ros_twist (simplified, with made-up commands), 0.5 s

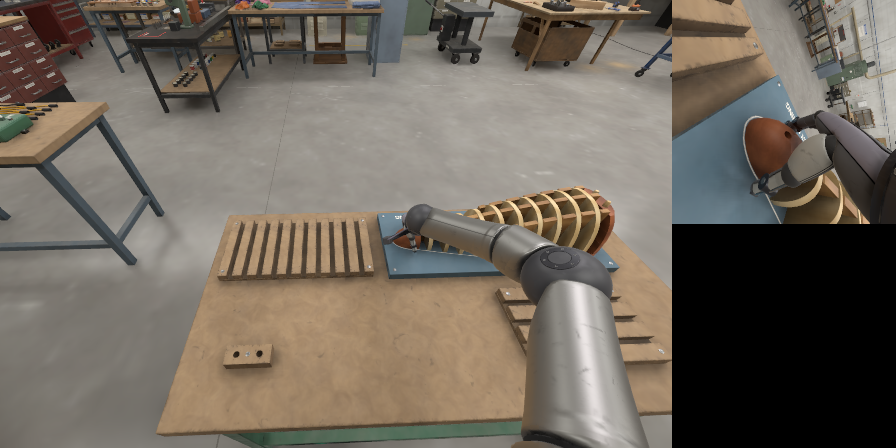R 657 -242 42, 1 -25 -97, 100 1 1, 79, tips 12 -6 104, 20 84 106, 5 87 105, -8 34 50. Base. Camera 132 -5 653, 69 -2 -72, -3 -100 0

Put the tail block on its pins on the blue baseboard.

twist: {linear: {x: 0.000, y: 0.000, z: 0.055}, angular: {x: 0.00, y: 0.00, z: 0.00}}
gripper: {position: 0.081}
thumb: {thumb_x: 0.002, thumb_y: -0.001, thumb_z: 0.001}
index: {index_x: 0.000, index_y: -0.002, index_z: 0.001}
middle: {middle_x: 0.000, middle_y: 0.000, middle_z: 0.000}
ring: {ring_x: 0.000, ring_y: 0.001, ring_z: 0.012}
cmd_vel: {linear: {x: 0.000, y: 0.000}, angular: {z: 0.000}}
